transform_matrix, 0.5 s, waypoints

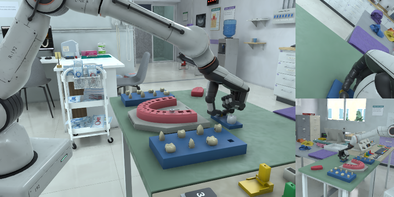R 741 211 14, 0 0 -100, 92 39 0, 0, tips 24 51 155, 27 76 157, 9 61 101, -14 57 90, -30 56 81. Base. Camera 571 -543 301, -12 95 -28, 99 12 -2
matrix: -0.387 0.922 0.002 0.741 0.922 0.387 -0.002 0.211 -0.003 0.001 -1.000 0.014; gripper: 0.000; thumb: 0.024 0.051 0.155; index: 0.027 0.076 0.157; middle: 0.009 0.061 0.101; ring: -0.014 0.057 0.090; little: -0.030 0.056 0.081
base: 0.000 0.000 0.000

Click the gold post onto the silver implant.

matrix: -0.387 0.922 0.002 0.726 0.922 0.387 -0.002 0.205 -0.003 0.001 -1.000 0.067; thumb: 0.025 0.059 0.152; index: 0.028 0.070 0.154; middle: 0.009 0.062 0.094; ring: -0.014 0.058 0.083; little: -0.030 0.058 0.076
